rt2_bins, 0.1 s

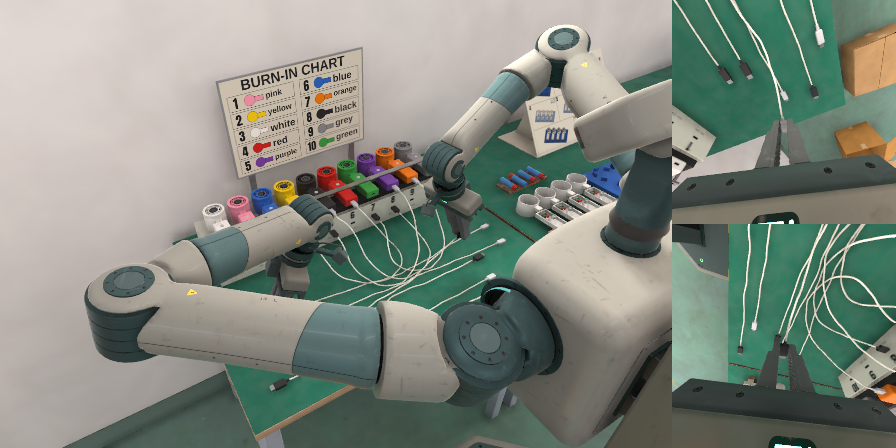R 468 -128 925, 6 -38 -92, 99 17 0, 16. L 467 385 923, 11 38 -92, -96 30 0, 12. Base. Camera -161 535 1657, 70 -35 -62, -48 -87 -5

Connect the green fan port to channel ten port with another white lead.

0 135 124 130 128 128 140 255 135 114 129 128 128 116 255 128 128 128
